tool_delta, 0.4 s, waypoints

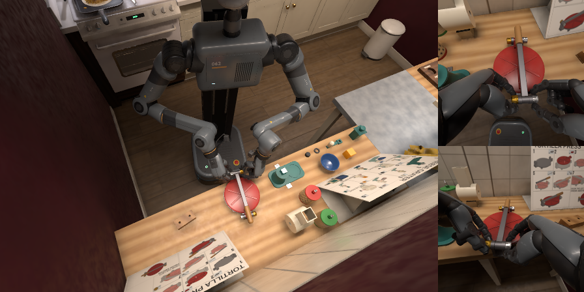R 90 1012 370, 56 83 5, 1 6 -100, 5, tips 17 33 123, 25 66 125, 6 44 74, -13 40 67. L 151 1010 383, -62 76 20, -44 -54 72, 5, tips 17 -34 124, 25 -67 125, 6 -44 75, -13 -40 67. Base. Camera 1070, 3 89 45, 100 -4 0

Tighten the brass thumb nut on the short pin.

R500501500504499503495t502520493i498476491m500500495r500500495 L499499500504501503495t502480492i498522492m500500495r500500495 B500500500
